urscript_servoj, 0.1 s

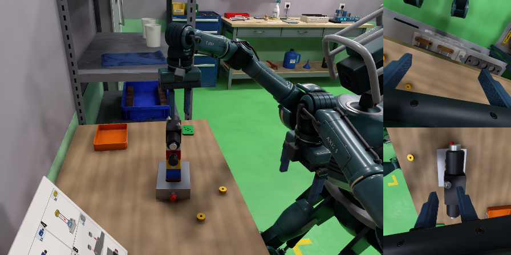R joints 128 20 -109 56 -58 107 -52, 530 -170 294, 0 0 -100, 100 -5 0, 30. L joints 104 32 -68 124 118 -106 98, 290 94 188, 0 0 -100, 0 100 0, 110. Torso joints 252. Base. Camera 735 556 646, -28 -83 -48, -95 30 3
servoj([2.2401, 0.3539, -1.8940, 0.9830, -1.0098, 1.8637, -0.9150]) # right
rq_move(185) # right
servoj([1.8231, 0.5645, -1.1931, 2.1616, 2.0514, -1.8566, 1.7092]) # left
rq_move(0) # left
set_torso([0.252])
set_base([0.000, 0.000, 0.0000])

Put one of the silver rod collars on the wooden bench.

servoj([2.2386, 0.3562, -1.8946, 0.9908, -1.0115, 1.8593, -0.9124]) # right
